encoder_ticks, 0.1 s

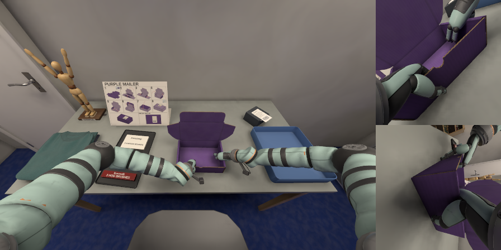R joints 55 55 -98 92 -16 -7 46, 454 -186 19, 52 -4 -85, 7 100 0, 7, tips 9 30 103, 17 49 104, 3 50 103. L joints 60 22 -99 95 34 -71 128, 369 -32 15, -7 -17 -98, -98 17 4, 0, tips 13 -34 105, 16 -44 105, 3 -42 103. Torso joints 326. Base. Head 0 45. Camera 94 0 685, 67 0 -74, 0 -100 0
2676,2677,937,3093,1864,1970,2571,7,9,30,103,17,49,104,3,50,103,2727,2302,926,3134,2431,1240,3509,0,13,-34,105,16,-44,105,3,-42,103,326,0,0,2048,2048,2560

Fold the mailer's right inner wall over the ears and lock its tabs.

2637,2668,975,3073,1832,1978,2554,10,10,29,103,17,52,104,3,53,103,2722,2298,921,3119,2429,1251,3506,1,17,-64,89,17,-28,96,4,-34,100,325,0,0,2048,2048,2561
